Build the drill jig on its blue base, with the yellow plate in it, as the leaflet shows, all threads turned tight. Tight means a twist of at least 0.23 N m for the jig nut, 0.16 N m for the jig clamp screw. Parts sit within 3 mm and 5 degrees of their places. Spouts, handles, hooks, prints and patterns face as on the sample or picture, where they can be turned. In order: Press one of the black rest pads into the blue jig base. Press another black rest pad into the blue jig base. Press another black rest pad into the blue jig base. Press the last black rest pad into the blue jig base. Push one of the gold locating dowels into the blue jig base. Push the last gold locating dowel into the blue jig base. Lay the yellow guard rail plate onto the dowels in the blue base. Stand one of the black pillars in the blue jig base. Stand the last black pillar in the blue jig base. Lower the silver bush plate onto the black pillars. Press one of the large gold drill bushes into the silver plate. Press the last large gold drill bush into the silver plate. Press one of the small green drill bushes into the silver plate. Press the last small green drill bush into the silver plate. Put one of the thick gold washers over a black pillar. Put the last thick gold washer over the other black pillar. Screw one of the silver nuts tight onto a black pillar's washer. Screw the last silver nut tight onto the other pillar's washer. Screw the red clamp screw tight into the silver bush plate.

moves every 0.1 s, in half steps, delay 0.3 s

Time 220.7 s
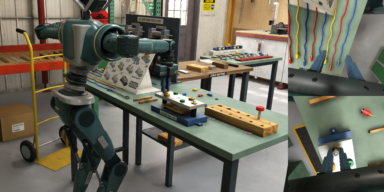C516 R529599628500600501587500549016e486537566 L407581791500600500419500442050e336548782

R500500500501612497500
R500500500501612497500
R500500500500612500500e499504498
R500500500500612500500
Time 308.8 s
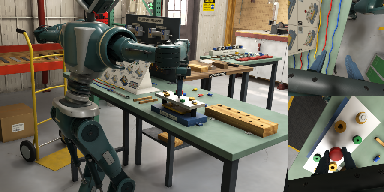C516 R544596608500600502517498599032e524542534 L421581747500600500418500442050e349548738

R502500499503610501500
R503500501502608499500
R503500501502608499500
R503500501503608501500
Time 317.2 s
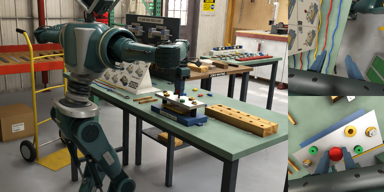C516 R543596608501600501527501404032e524542534 L421581747500600500418500442050e350548738

R504500500504608500500
R504500498504610498500
R504500498502608499500
R504500498502602499500
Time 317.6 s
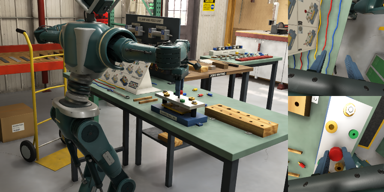C516 R543597608500600502452501413032e524542534 L421581747500600500418500442050e350548738

R504500498502566499500
hold
hold
hold
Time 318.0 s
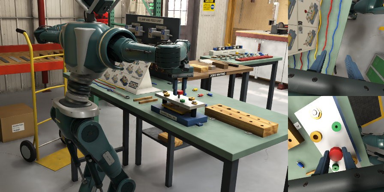C516 R543597608500600502406501467032e524541534 L421581747500600500418500442050e350548738

R504500498499500498510
R504500498499500498507
hold
hold
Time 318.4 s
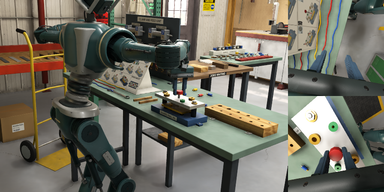C516 R543597608500600502404501472033e524541534 L421581747500600500418500442050e350548738

R500500500500476500500
R500500500499436498500
R500500500499404498500
R498500501499394498500
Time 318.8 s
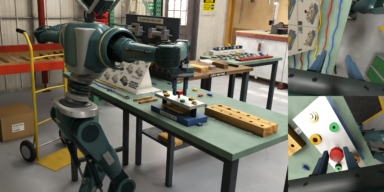C516 R544597608500600502404501471039e524541534 L421581747500600500418500442050e350548738

R500500500499392498500
R500500500499392498500
R499500498499392498500
R499500498499392498500
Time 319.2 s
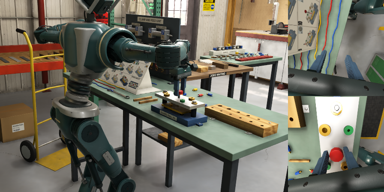C516 R544597608501600502442502418039e524541534 L421581747500600500418500442050e350548738

R500500500499392498500
R501500502499390498500
R500500500499392498500
R500500500499392498500
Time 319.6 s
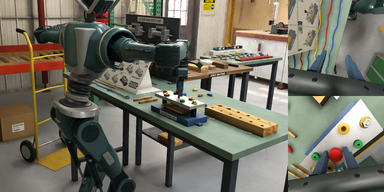C516 R544597608501600503516502401039e523540534 L421581747500600500418500442050e350548738

R500500500499394498500
R500500500499392498500
R500500500499392498500
R500500500499392498500
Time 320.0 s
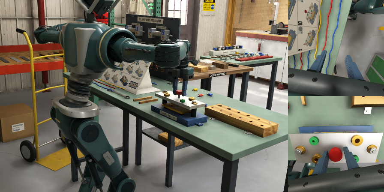C516 R544597608500600503581501441039e523540534 L421581747500600500418500442050e350548738

R500500500499392498500
R500500500499392498500
R500500500499392498500
R500500500499392498500
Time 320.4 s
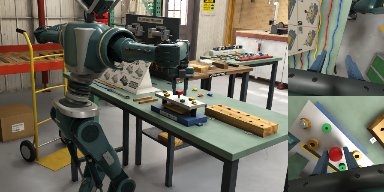C516 R544597608500600503599499514039e524541534 L421581747500600500418500442050e350548738

R500500500499392498500
R500500500499392498500
R500500500499392498500
R500500500498392496500
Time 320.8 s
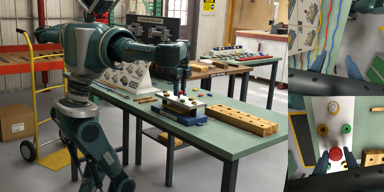C516 R544597608500600503561498579039e524540534 L421581747500600500418500442050e350548738

R500500500498392496500
R500500500499392498500
R500500500497416499500
R500500500500458500500
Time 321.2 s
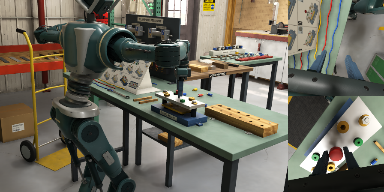C516 R544597608501600503489497599039e524540534 L421581747500600500418500442050e350548738

R500500500500488500500
hold
R500500500500500500461
hold
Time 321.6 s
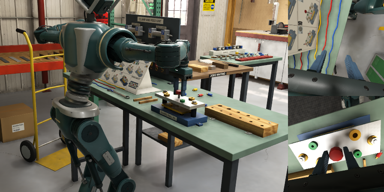C516 R544597608500600503444498583039e524540534 L421581747500600500418500442050e350548738

hold
hold
R502500499500524500500
R502500499500566500500
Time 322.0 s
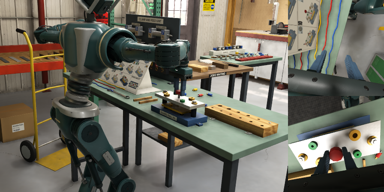C516 R543597608500600503443498582032e524540534 L421581747500600500418500442050e350548738

R502500499501598502500
R502500499501608502500
R502500499501610502500
R502500499503610501500
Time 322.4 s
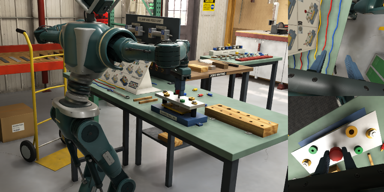C516 R544597608501600503470498595032e524540534 L421581747500600500418500442050e350548738

R502500499503610501500
R502500499503610501500
R502500499503610501500
R503500501503610501500
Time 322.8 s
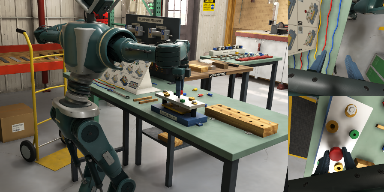C516 R544597608501600502546498589032e524541534 L421581747500600500418500442050e350548738

R503500501503610501500
R503500501503610501500
R503500501503610501500
R503500501501610502500
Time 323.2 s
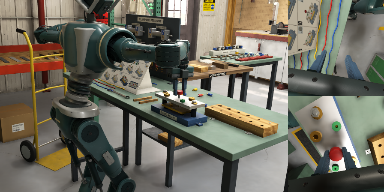C516 R543597608500600502595499531032e524541534 L421581747500600500418500442050e350548738

R503500501501610502500
R503500501503610503500e502506499
R503500501503610503500
R503500501503610503500
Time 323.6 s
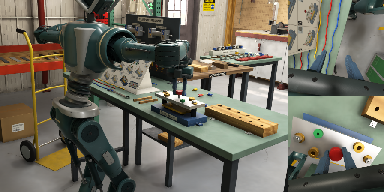C516 R543597608501600502589500455032e524540534 L421581747500600500418500442050e350548738

R504500500503610503500
R504500500505610502500
R504500500504610500500
R504500500504610500500
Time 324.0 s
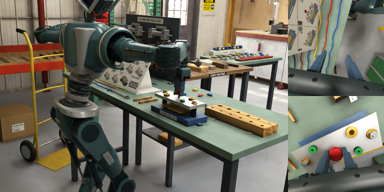C516 R543597608501600501531501405032e524542534 L421581747500600500418500442050e350548738

R504500500504600500500
R504500500504580500500
R504500498502566499500
R504500498502560499500
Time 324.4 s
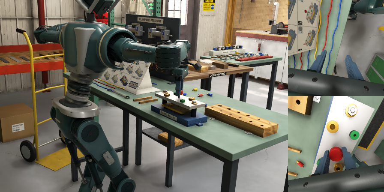C516 R543597608500600501456501410032e524542534 L421581747500600500418500442050e350548738

R504500498502560499500
R504500498502560499500
R504500498501548497500
R504500498499526498500
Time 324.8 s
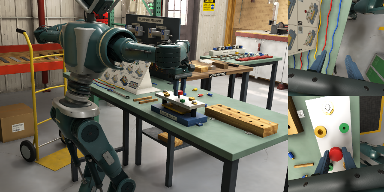C516 R543597608500600502420501440032e524541534 L421581747500600500418500442050e350548738

hold
hold
R502500499500516500500
R502500499500526500500
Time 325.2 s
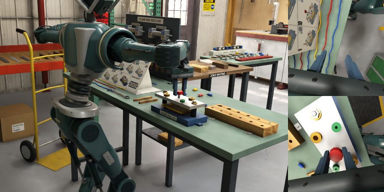C516 R543597608500600502407501462032e524541534 L421581746500600500418500442050e350548738

R501500502500522500500
hold
hold
R501500502503506501510
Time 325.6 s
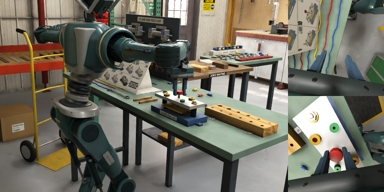C516 R543597607501600502404501471032e524541534 L421581746500600500418500442050e350548738

R501500502503506501509
R501500502
hold
hold
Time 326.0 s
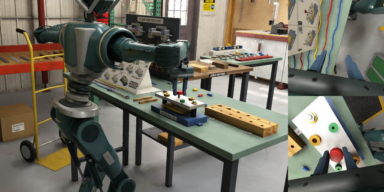C516 R544597607500600502403501474039e524541534 L421581747500600500418500442050e350548738

R500492500
R500480500
R501462497
R506448493
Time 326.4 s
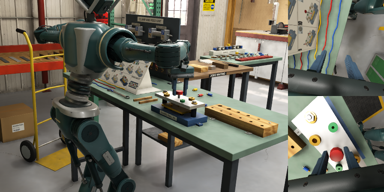C516 R544597608500600503403501475041e524541534 L421581747500600500418500442050e350548738

R520444472
R537450449
R549458431e450450476
R554468424e454460481
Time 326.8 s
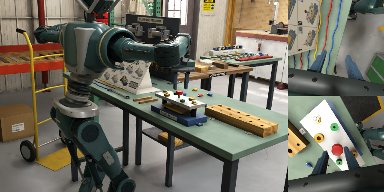C516 R545588607500600503403501475041e523540533 L421581747500600500418500442050e350548738

R555472421
R554474424
R546478434
R538482447
